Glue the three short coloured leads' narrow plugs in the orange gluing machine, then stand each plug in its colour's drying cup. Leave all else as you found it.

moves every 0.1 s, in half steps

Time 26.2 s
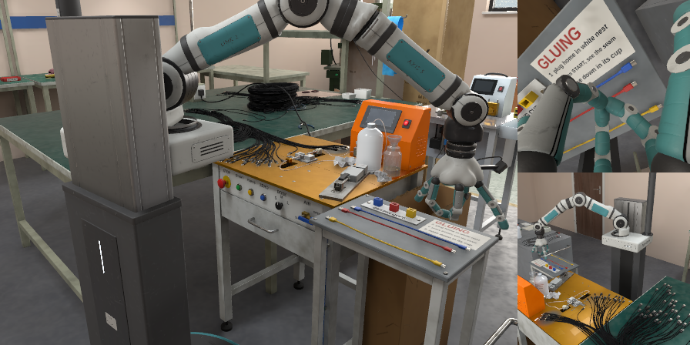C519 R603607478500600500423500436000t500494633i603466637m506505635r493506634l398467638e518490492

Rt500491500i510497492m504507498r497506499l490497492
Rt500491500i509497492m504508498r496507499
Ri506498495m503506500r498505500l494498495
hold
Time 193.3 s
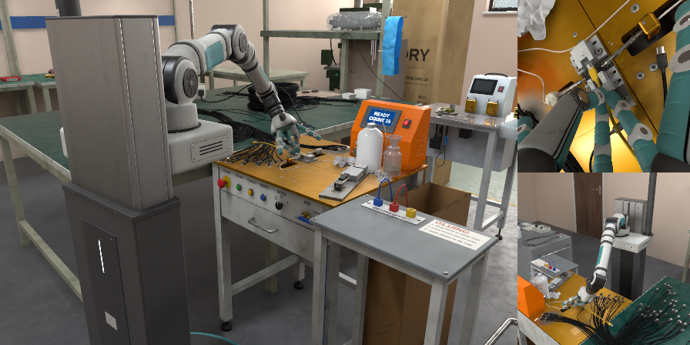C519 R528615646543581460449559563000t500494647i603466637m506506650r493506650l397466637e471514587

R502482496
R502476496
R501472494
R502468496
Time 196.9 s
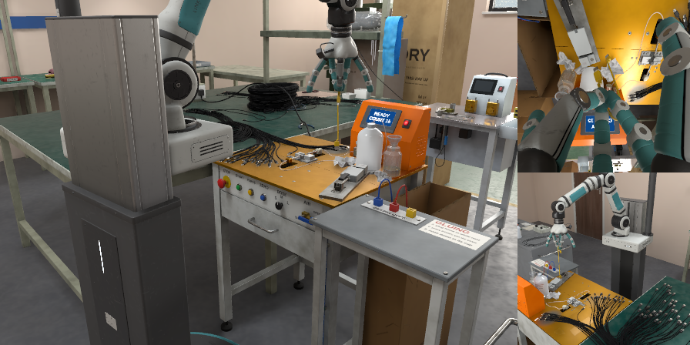C519 R558547583504599514518485597000t500495647i589471645m505504649r494503650l411471645e473451525

R585506389506532499500
R585510391506532497500
R585510391504530498500
R585510392504530496500
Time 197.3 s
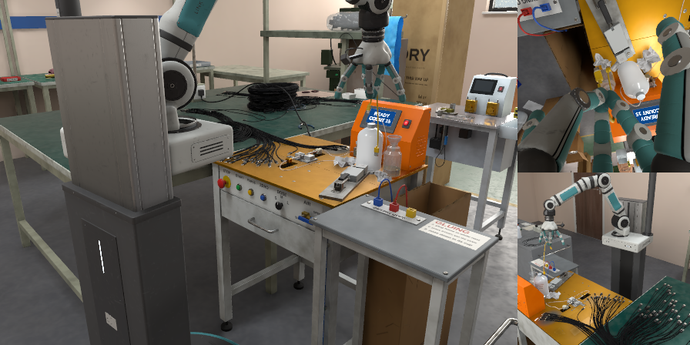C519 R576549560508598517540481590000t500495647i589471645m505504649r494503650l411471645e480454519

R585512392506530495500
R581522395506530495500
R574534402506530495500
R565552413506528495500
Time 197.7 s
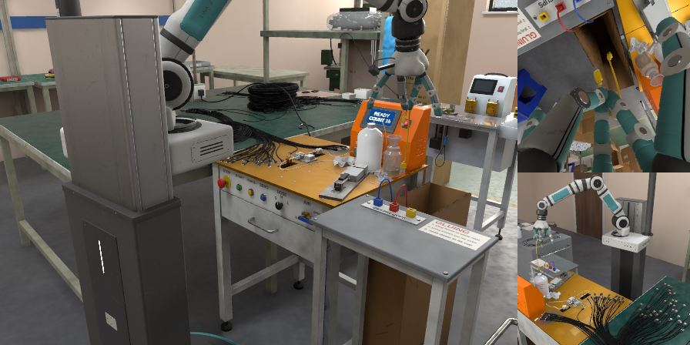C519 R595555538514597519558476578000t500495647i589471645m506504649r494503650l411471645e491459513

R554568424505524493500
R539584434505520491500
R520594444505516491500
R501594452507512491500
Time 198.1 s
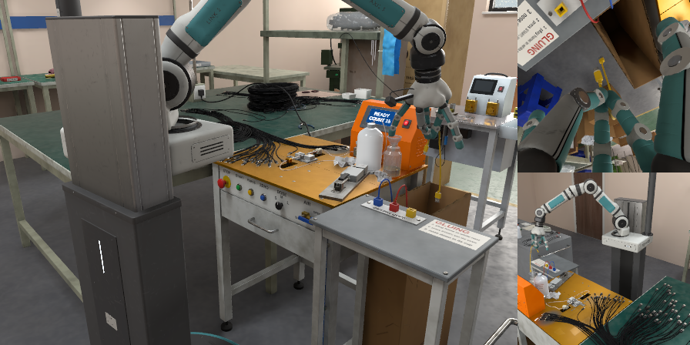C519 R604572524521595521568470567000t500495647i589471645m506504649r494503650l411471645e500466508

R486586459507508491500
R474574463507506491500
R466564465507502491500
R465552470507500489500
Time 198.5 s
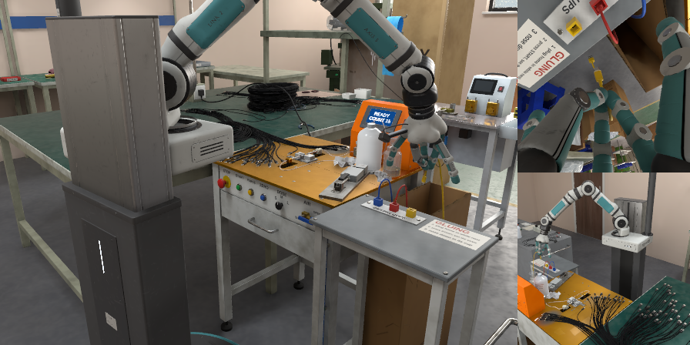C519 R601589515528593525569462562000t500495647i589471645m506504649r494503650l411471645e503468503

R467542473507500489500
R472534479507500491500
R476526480505500493500
R480518486504500496500
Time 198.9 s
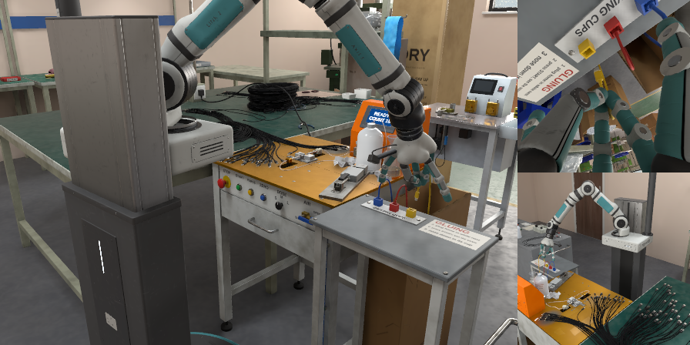C519 R595597510534589530566455560000t500495647i589471645m506504649r494503650l411471645e503468499

R487510491504500498500
R494504497502500498500
R496500498
hold
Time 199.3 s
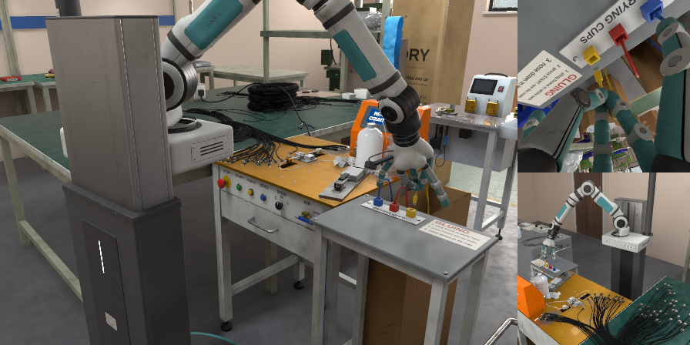C519 R594599509535588531566453559000t500495647i589471645m506504649r494503650l411471645e503469498

hold
hold
hold
R496498502
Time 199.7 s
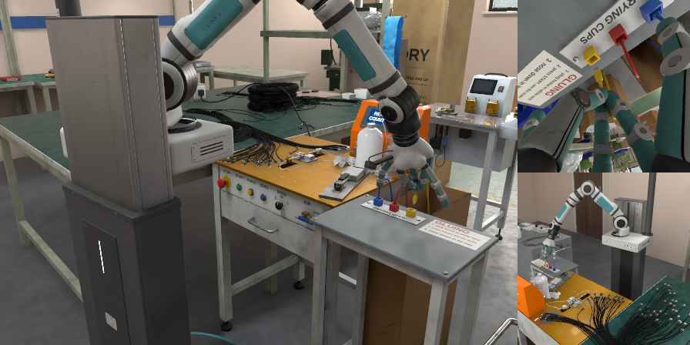C519 R594599509535588531566453559000t500495647i589471645m506504649r494503650l411471645e503469498

hold
R496498502
hold
hold
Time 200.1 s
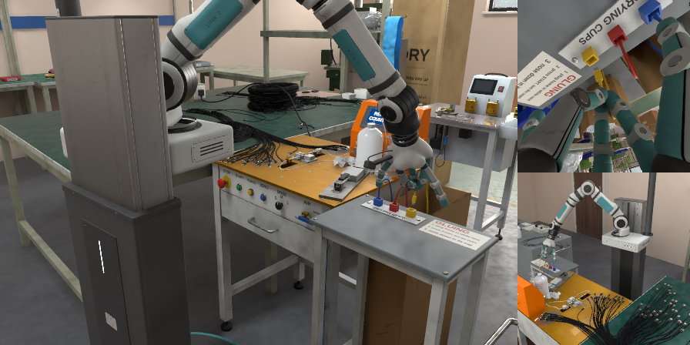C519 R593599510535588531566453559000t500495647i589471645m506504649r494503650l411471645e503469498

hold
hold
hold
hold
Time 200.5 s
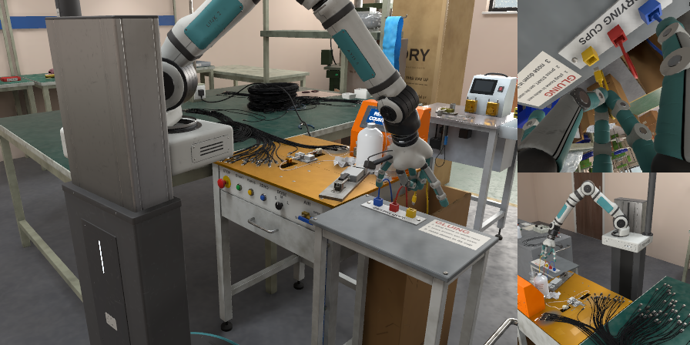C519 R593599510535588531566453559000t500495647i589471645m506504649r494503650l411471645e503469498

hold
hold
hold
hold
hold
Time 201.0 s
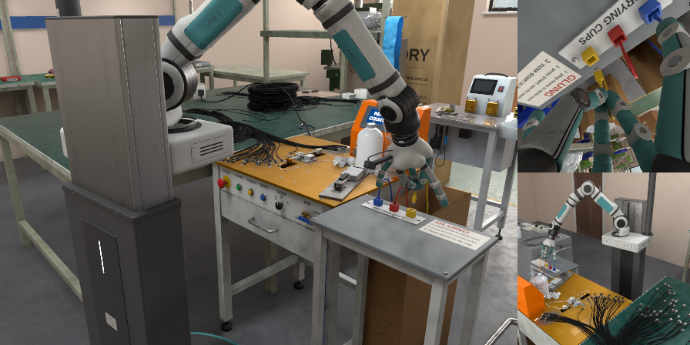C519 R593599510535588531566453559000t500495647i589471645m506504649r494503650l411471645e503469498

hold
R498498498500494500500
R498500498498488502500
R496502496496482504500
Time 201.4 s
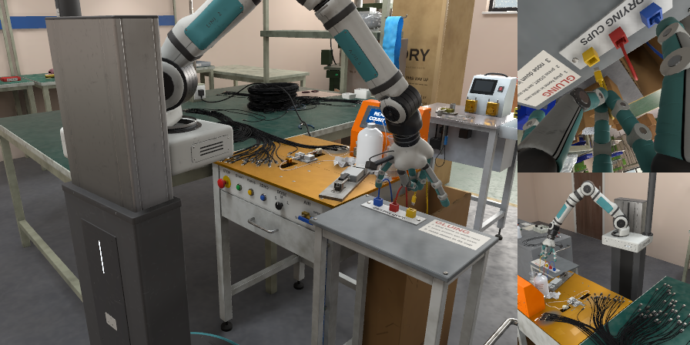C519 R593599509532589532563455563000t500495647i589471645m506504649r494503650l411471645e503469498

R496502496496476504500
R496502496496474504500
R498502496496474504500
R498500496496478502500
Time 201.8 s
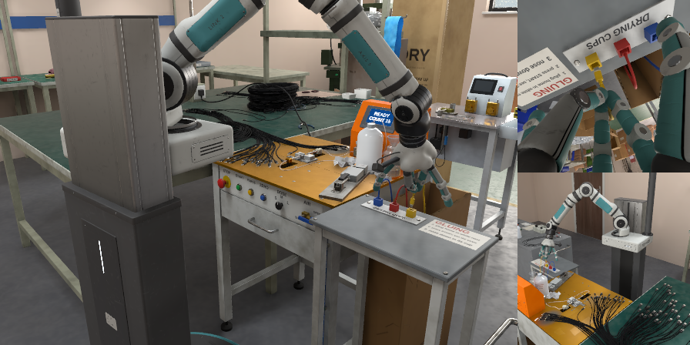C519 R593600509523591535551458575000t500495647i589471645m506504649r494503650l411471645e505472497

R498500496496484502500
R500502500
R502504504500498500500
R503506506
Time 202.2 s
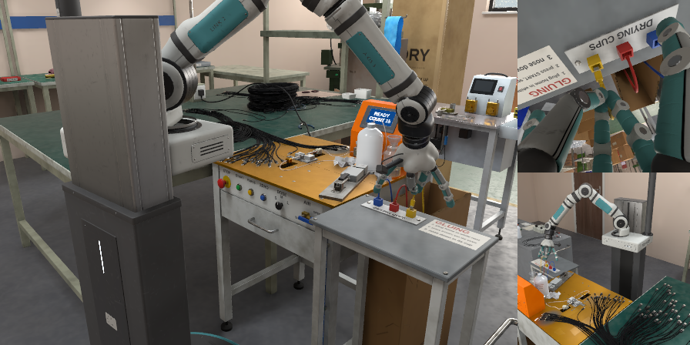C519 R593601509520592535547460578000t500495647i589471645m506504649r494503650l411471645e507473497

R505506506
R504506504
R502504504
R498502502
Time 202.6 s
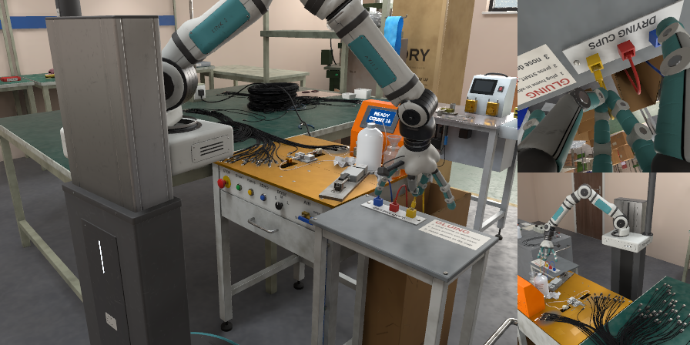C519 R594603510520591535547460578000t500495647i589471645m506504649r494503650l411471645e508475497

R496500498
R491500495
R489500495
R494502497
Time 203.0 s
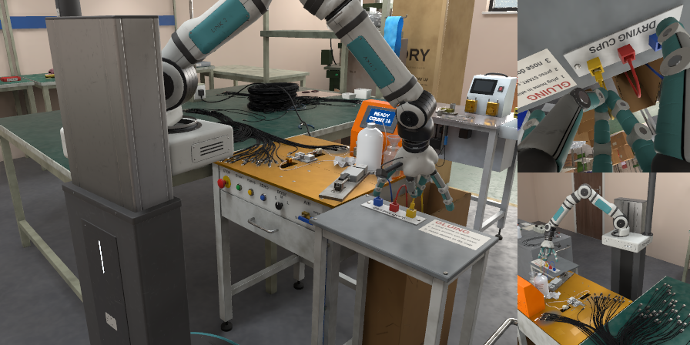C519 R593604509520591535547460578000t500495647i589471645m506504649r494503650l411471645e508475497

R496506498
R498506498
hold
hold
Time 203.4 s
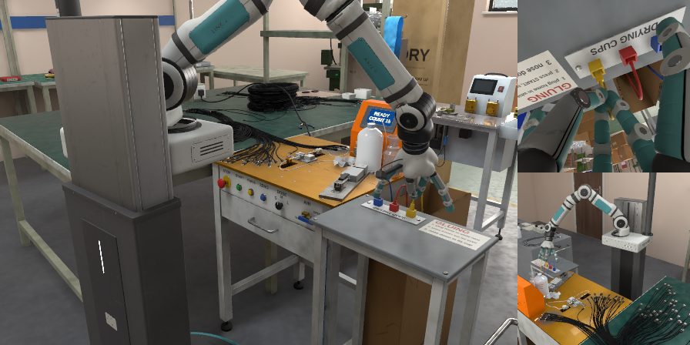C519 R593604509521591535547459578000t500495647i589471645m505504649r494503650l411471645e509475497

hold
hold
Rt500529477m480476478r521476478
R498506500t500532473m478474474r523474474
R496512500t500532472m478473473r523473473
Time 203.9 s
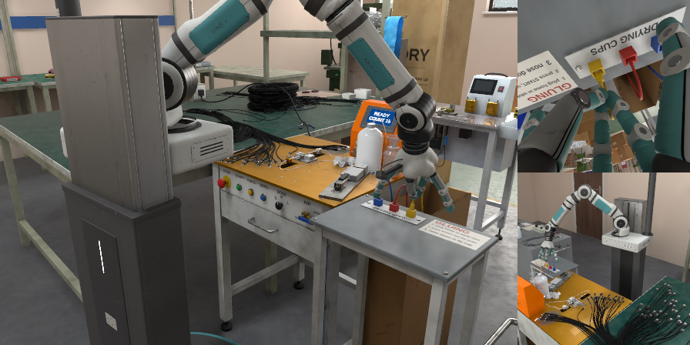C519 R593605509521591535547459578000t500495646i589471645m505504649r494503650l411471645e509475497

R496514500
R494518501
R494522501
R492524501
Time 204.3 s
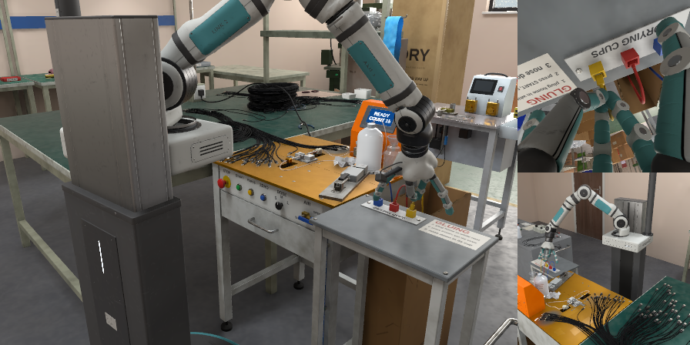C519 R593606509521591535547459578000t500496646i589471645m505505649r494503650l411471645e510476496

R492526501
R492526501
R492528501
R494528501
